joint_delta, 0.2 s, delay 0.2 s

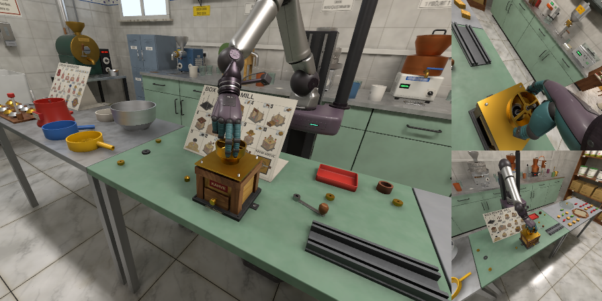R joints 39 30 26 104 33 27 -75, 558 -69 176, 1 -1 -100, 87 49 1, 76, tips 15 2 125, 25 93 125, 6 94 125, -10 41 59, -20 37 55. Torso joints 667. Base. Camera 1019 174 419, -78 -44 -45, -51 86 4

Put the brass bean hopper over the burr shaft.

R502510503502502490492487t500505500i500497501m500497500r500500500l501500500
